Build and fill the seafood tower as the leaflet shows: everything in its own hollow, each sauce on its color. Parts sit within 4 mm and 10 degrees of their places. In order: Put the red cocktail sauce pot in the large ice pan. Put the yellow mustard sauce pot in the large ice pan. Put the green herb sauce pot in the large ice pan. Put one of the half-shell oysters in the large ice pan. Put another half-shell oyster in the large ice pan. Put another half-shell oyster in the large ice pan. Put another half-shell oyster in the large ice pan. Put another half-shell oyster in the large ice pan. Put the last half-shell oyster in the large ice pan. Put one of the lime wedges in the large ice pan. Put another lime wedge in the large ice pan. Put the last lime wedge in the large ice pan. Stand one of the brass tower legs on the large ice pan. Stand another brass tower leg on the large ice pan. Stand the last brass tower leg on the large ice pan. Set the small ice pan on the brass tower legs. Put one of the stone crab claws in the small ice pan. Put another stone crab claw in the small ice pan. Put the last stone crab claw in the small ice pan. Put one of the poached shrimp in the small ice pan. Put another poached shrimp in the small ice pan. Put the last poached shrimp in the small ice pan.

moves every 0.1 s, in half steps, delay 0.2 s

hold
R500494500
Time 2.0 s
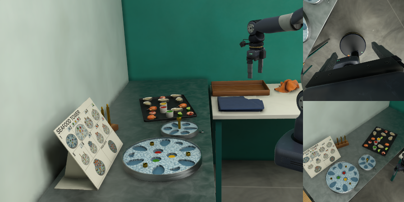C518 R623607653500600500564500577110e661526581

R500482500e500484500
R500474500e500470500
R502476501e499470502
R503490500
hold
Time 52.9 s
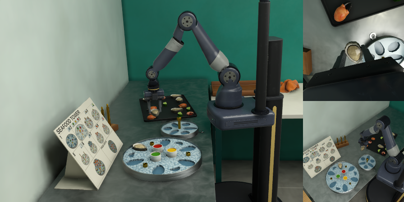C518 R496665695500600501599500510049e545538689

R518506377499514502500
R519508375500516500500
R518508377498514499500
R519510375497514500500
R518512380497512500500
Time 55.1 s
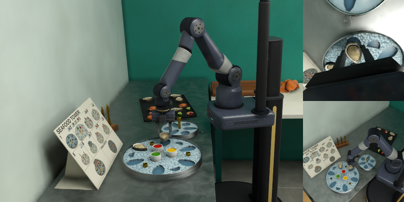C518 R505673632500600500599500487049e545545656

R502516501
R502512501
R502508501
R502506501500500500512
hold
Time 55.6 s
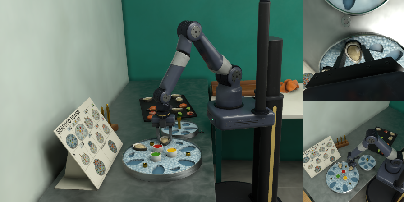C518 R505678632500600500599500487049e543548655

hold
hold
hold
hold
R500480503
R502460507
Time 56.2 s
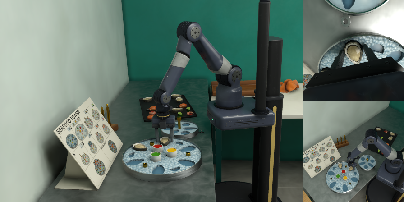C518 R505679632500600500599500487061e542548655

R507440531
R511430557
R518440588
R521458610500498500504
R524474622
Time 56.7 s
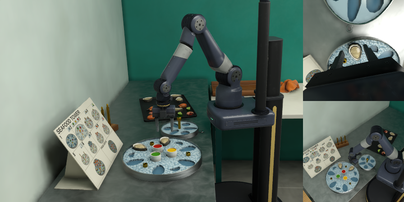C518 R507665644500600500599500487061e551538665

R524482625
R525490621
R524496625
R524500628502498501500
R524502625
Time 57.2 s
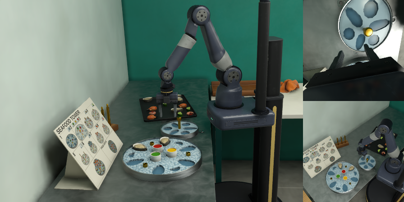C518 R513660676500600499599500488065e558531683

R524504625
R524508625501498498500
R524510625
R523512627503498500500
R524512622
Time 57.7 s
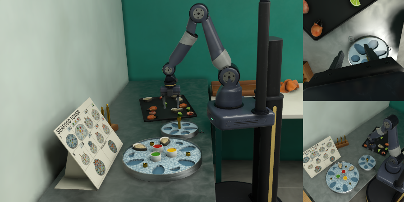C518 R520662710500600499599500489065e560530699

R524514625503498500500
R524516625
R522516624
R523518627503498500500
R524520625
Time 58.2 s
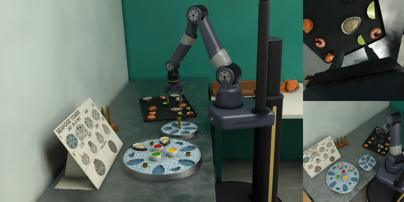C518 R526665742500600499600500490065e560534716

R522520624
R524522625500498500500
R522524624
R522524618
R521524616503498500500
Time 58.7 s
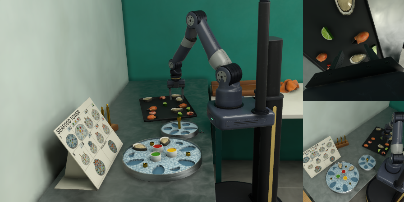C518 R532671775500600499600500492065e562544736

R520524604
R515520578
R511514551
R503506522
R502502507
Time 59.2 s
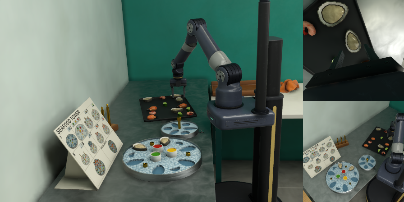C518 R536676799500600500600500493065e563555750

hold
hold
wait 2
R498498496
R499498494
hold
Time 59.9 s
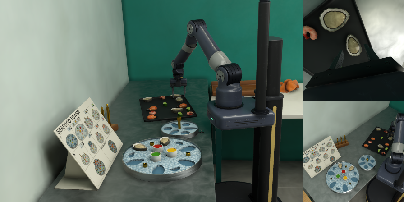C518 R537677800500600500600500493065e563555750

hold
hold
R503514500
R503528500500502500500
R503528500
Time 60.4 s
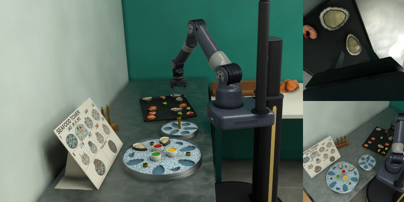C518 R537678800500600500600500493065e563556751

R501520498500502500480
R501512498
R501508498
hold
hold
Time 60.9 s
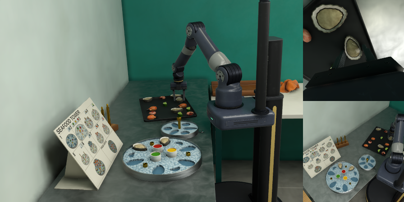C518 R537683800500600500600500492049e562559753

hold
R501502498500500500495
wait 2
R501484498
R501466493500498500500
R500450464500496500500
R499446430500492500500
R496448401500484500500
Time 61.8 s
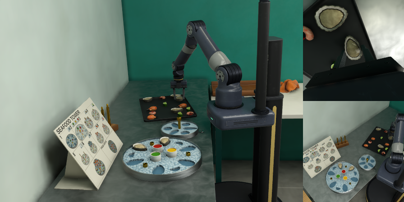C518 R537677797500600500600500493049e563554749

R496454385500476500500
R497458374500470500500
R499464372498464499500
R497470374498458499500
R497472374498456499500
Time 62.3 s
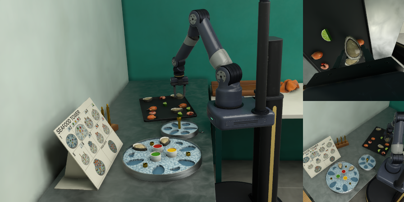C518 R536665767500600501599500517049e566537728

R497474371499456502500
R497476371499456502500
R497480374498456499500
R497482371498454499500
R497484368497454500500
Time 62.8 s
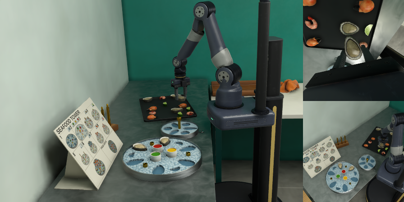C518 R535659732500600501584499554049e571528707

R496486372497456500500
R495488369497454500500
R497490368497454500500
R495492369497456500500
R497496368497454500500
